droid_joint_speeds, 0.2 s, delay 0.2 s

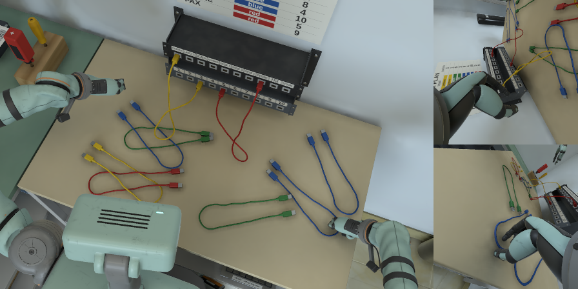R joints 51 106 -63 98 162 -61 -80, 438 -438 13, 13 -4 -99, 22 97 0, 12, tips 13 22 104, 12 57 105, 5 36 62. L joints 122 99 -94 120 107 -47 -20, 541 263 245, 63 22 -74, -33 95 0, 13, tips 13 -21 104, 13 -58 105, 6 -36 62. Torso joints 178. Base. Camera 30 -172 1219, 41 11 -91, 33 -94 3

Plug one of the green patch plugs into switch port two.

[0.02, 0.13, 0.04, 0.11, 0.05, -0.03, 0.06, 0.82, 0.000, 0.000, 0.000, 0.000, -0.021, 0.003, 0.000, 0.000, 0.000, 0.00, 0.01, 0.00, 0.01, 0.00, 0.00, 0.00, 0.84, 0.000, 0.000, 0.000, 0.000, 0.000, 0.000, 0.000, 0.000, 0.000, 0.000, 0.000, 0.000, 0.00]
